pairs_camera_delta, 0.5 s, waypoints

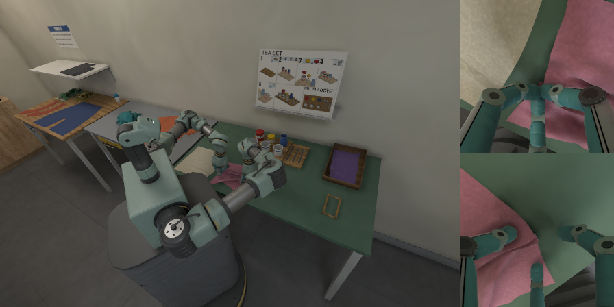R 124 167 1112, 18 83 52, -24 55 -80, 58, tips 0 -36 146, 32 18 147, -32 18 146. L -64 112 1217, -6 73 68, 91 -23 33, 0, tips 0 11 142, 5 0 141, -5 -2 141. Base. Camera 892, -13 -74 -66

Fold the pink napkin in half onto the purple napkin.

R: position x=-1 y=+0 z=-2 rotation rx=-0.6 ry=-0.2 rz=+0.2 grip=+1 thumb thumb_x=+0 thumb_y=-1 thumb_z=+1 index index_x=+0 index_y=+1 index_z=+0 middle middle_x=+0 middle_y=+0 middle_z=+0 | L: position x=-1 y=-4 z=-4 grip=+5 thumb thumb_x=+0 thumb_y=+4 thumb_z=+4 index index_x=+3 index_y=-4 index_z=+4 middle middle_x=-1 middle_y=-2 middle_z=+3 | base forward=+0 left=+0 turn_left=+0.0
